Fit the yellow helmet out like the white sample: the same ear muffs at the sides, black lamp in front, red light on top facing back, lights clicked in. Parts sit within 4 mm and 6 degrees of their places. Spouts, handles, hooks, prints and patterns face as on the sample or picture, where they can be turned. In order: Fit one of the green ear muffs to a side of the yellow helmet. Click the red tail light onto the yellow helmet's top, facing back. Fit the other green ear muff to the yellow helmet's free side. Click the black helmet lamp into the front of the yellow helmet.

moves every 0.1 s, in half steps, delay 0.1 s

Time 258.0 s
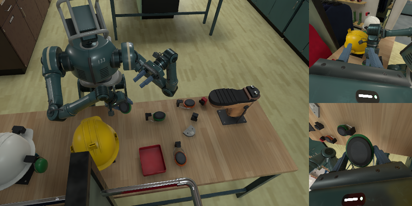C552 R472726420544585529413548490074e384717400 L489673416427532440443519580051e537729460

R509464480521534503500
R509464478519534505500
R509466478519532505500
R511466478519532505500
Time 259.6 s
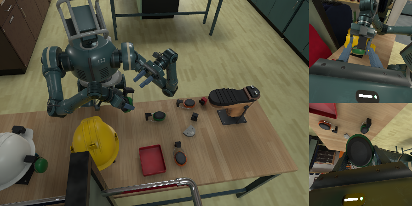C552 R480699403561576525443520580074e389705398 L489673416427532440443519580051e538729460

R502498500
R502498502500500500500
hold
hold
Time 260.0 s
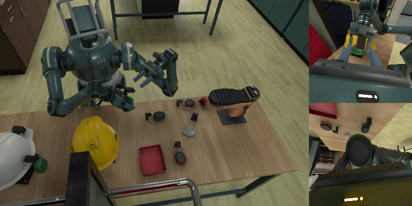C552 R480699403561576524444519580074e389704398 L489673416427532440443519580051e538729460

hold
L479504485502500498500e494498487
L459510472
L450512466
L454514467
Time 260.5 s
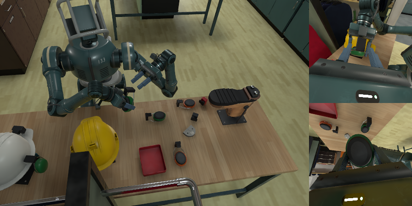C552 R480699403561576524444519580074e389704398 L485674413427534441444519580051e536729458

L465512473
L475510482
L488506490
hold
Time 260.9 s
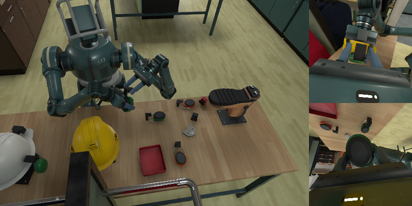C552 R480699403561576524444519580074e389704398 L477677407427534441444519580051e535729455

L500500500
L500498500500500500460
L500500500500500500460
L500500500500500500460
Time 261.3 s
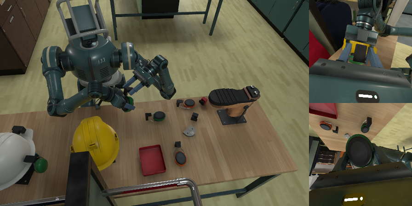C552 R480699403561576524444519580074e389704398 L477677407427534441444519580043e534730455

L500500500500500500462
hold
hold
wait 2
R500500500500500500518
